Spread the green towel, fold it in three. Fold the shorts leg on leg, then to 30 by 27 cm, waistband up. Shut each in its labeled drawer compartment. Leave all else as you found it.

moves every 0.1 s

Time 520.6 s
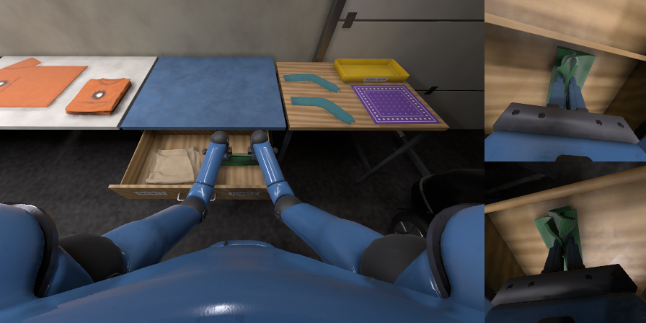C557 R517693381500597522501522403013e540639291 L473693381500597522495478597011e455640289 E500557

R500511483498500500500 L500510483498500500500
R500510483498500500500 L500510482498500500500
R501510482498500500500 L500510482498500500500
R501509483498500500500 L500510483498500500500
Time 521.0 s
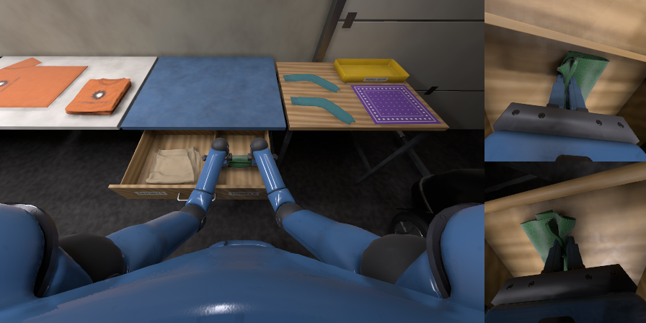C557 R517698373499598519501519402013e541642285 L474698372500598520495480598011e455643283 E500557

R500507485498500500500 L500508485498500500500
R500505489498500499500 L500504490498500500500
R500503494 L499502494
hold
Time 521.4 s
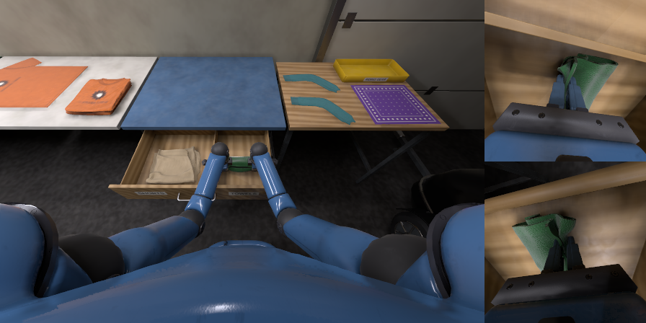C557 R517701368500598517501517402013e541644282 L474701367500599517495483598011e454645280 E500557

L500500500
hold
hold
hold
R500496502 L500496503
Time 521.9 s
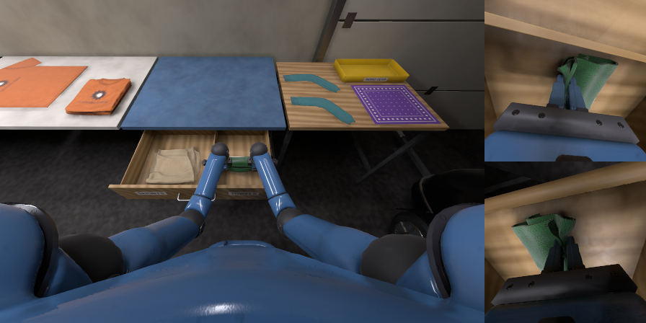C557 R517701368500599517501517401013e541644282 L474701368500599517495483598011e454645280 E500557

R500492505501500501500 L500492506501500500500
R500487509 L500487509
R500484512501500500500 L500484511501500500500
R500483513 L499483512502500500500
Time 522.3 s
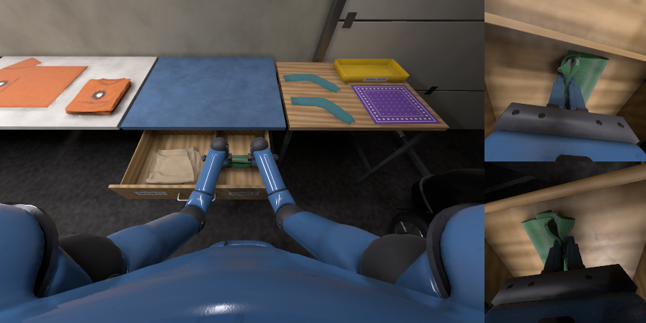C557 R517695372500598519501519402013e541643285 L474695372500598519496481598011e454644283 E500557

R500483512502500500500 L500483513502500500500
R500483513 L500483513502500500500
R501484513502500500500 L500483513502500500500
R501484514502500500500 L500483514502500500500
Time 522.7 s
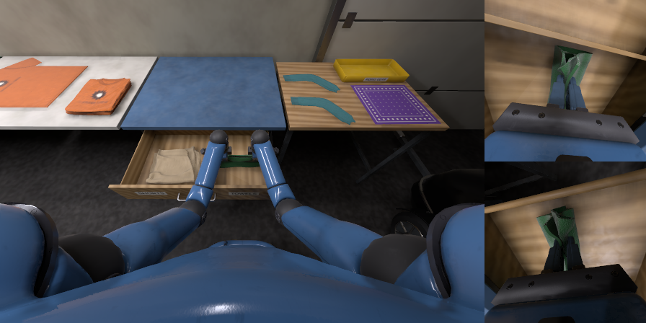C557 R517688378499598522501522402013e540640289 L473687378500598522496478598011e455641287 E500557

R500484514502500500500 L500484515503500500500
R500484515503500500500 L500485515503500500500
R500484515 L500485515503500500500
R500484515502500500500 L500484515
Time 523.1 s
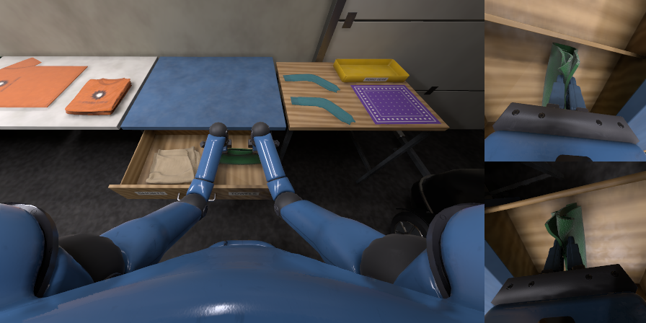C557 R517681384499597524500524403013e539637294 L473681384500597525496475597011e456638292 E500557

R500485515503500500500 L500485515502500500500
R500485515503500500500 L500485515503500500500
R500485515503499500500 L500485516504500500500
R500485516503499500500 L500485516503500500500
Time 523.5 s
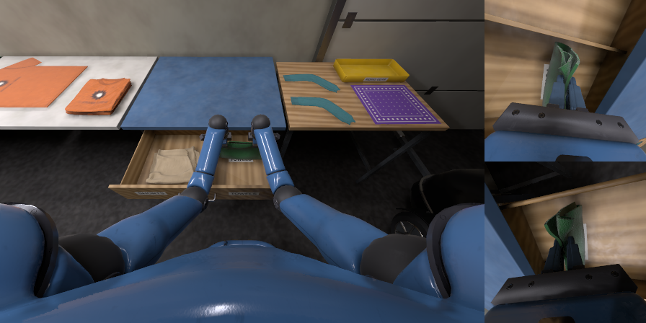C557 R517674392499596529501529404013e538634299 L473674392500596529496471596011e457635297 E500557

R500486516503500500500 L500485516503500500500
R500485517503500500500 L500486516504500500500
R500486516503500500500 L500487516504500500500
R500489513503500500500 L500489513503500501500
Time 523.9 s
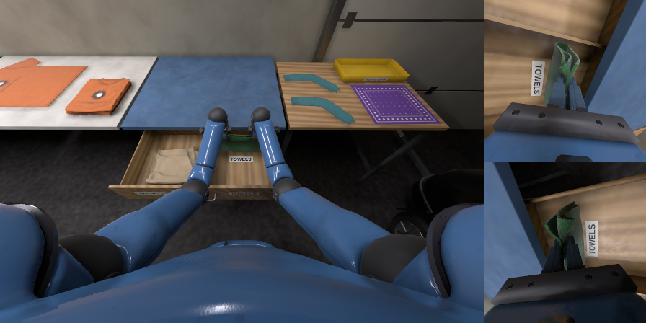C557 R517668399499594533501533406012e537630304 L473668399500594533496467594011e457631302 E500557

R500492509 L500491509
R500496504501500500500 L500495504502500500500
hold
R500499499
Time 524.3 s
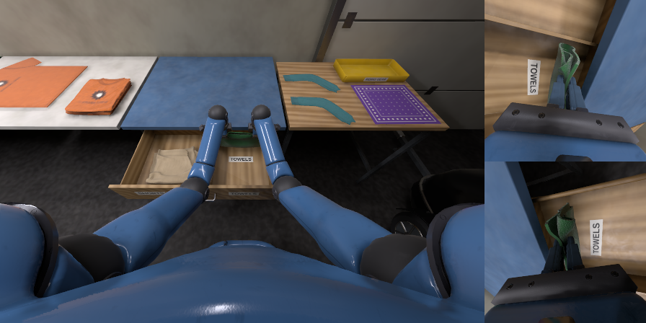C557 R516667401499594534501534406012e537628305 L473666400500594535496465594010e457630304 E500557

hold
hold
hold
L500500500
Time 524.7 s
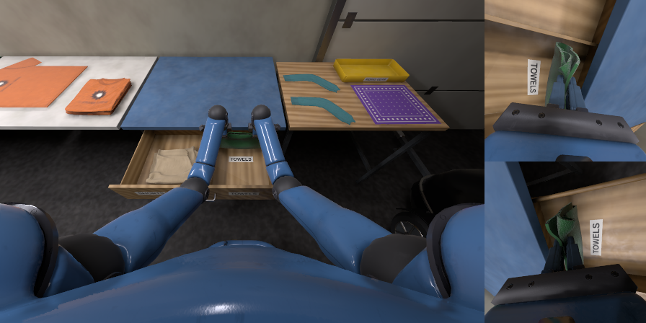C557 R516667401499594534501534406012e537628305 L473667400500594535496465594010e457630304 E500557

L500500500500500500500
hold
hold
hold
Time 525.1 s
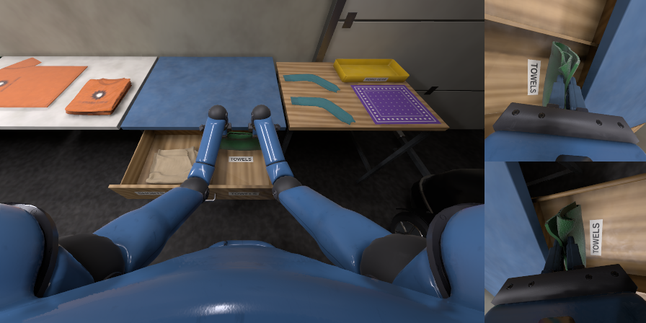C557 R516667401499594534501534406012e537629305 L473667400500594535496465594010e457630304 E500557

hold
hold
hold
hold
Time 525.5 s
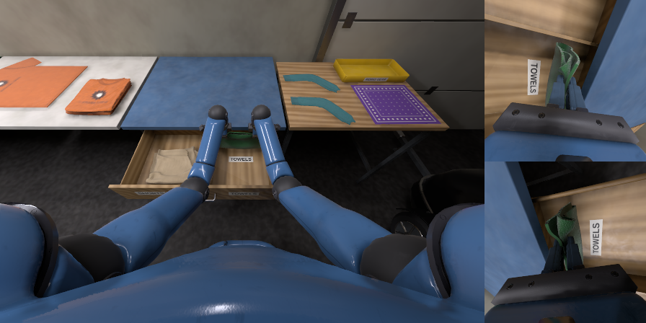C557 R516667401499594534501534406012e537629305 L473667401500594535496465594010e457630304 E500557

hold
hold
hold
hold
